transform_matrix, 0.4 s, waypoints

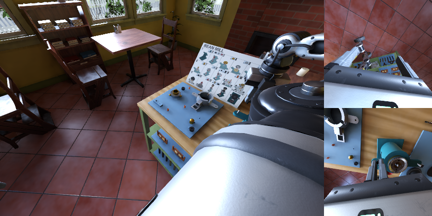R 122 -557 1015, 0 0 -100, -91 -42 0, 7. L 360 240 1004, -1 0 -100, 87 -50 -1, 110. Base. Head -42 47. Camera 100 -53 1343, 51 -46 -73, -67 -74 0
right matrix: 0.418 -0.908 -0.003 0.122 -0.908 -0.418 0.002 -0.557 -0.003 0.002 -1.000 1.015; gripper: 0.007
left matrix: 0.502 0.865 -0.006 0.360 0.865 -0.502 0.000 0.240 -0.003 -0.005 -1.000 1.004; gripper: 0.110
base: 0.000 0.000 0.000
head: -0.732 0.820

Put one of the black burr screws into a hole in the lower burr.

right matrix: 0.418 -0.908 -0.002 0.121 -0.908 -0.418 0.002 -0.557 -0.003 0.001 -1.000 1.015; gripper: 0.000
left matrix: 0.502 0.865 -0.005 0.359 0.865 -0.502 0.000 0.240 -0.002 -0.005 -1.000 1.004
base: -0.055 0.000 0.000
